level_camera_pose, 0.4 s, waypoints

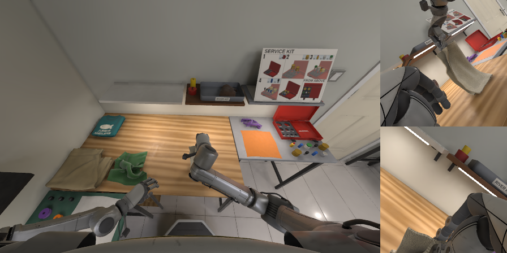R 53 616 402, 1 97 26, 4 -26 96, 0, tips 17 41 135, 25 55 136, 3 55 135, -11 51 131. L -194 725 198, 33 85 41, -53 53 -67, 34, tips 14 -25 134, 25 -76 135, 6 -76 136, -11 -76 131. Base. Head 0 48. Camera 837, 0 75 67, 100 0 0
R513654351501597526504474596000t500500500i500500500m500500500r500500500 L451681299533585541447553433034t500500500i500500500m500500500r500500500 B500500500 E500500

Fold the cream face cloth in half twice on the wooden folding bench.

R512648354501597523504477597000t507544475i493474486m502487493r500501500
